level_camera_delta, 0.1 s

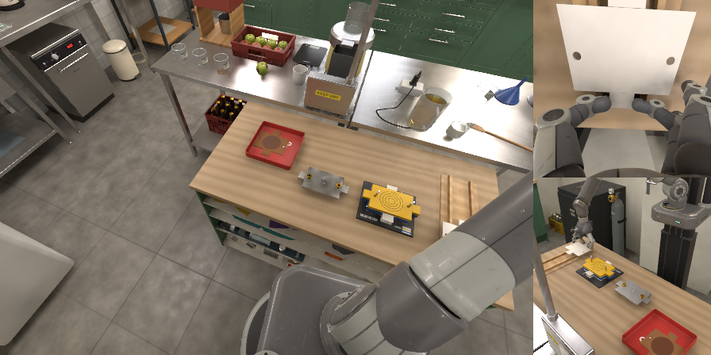R 685 837 216, 0 100 0, 92 0 -38, 31, tips 0 -29 159, 30 104 172, 0 25 160, -30 104 172. Base. Camera 1729, 0 83 55, 100 0 0

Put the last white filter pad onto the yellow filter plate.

R500483500500500500485t500516491i500497501m500475487r500497502 B500500500
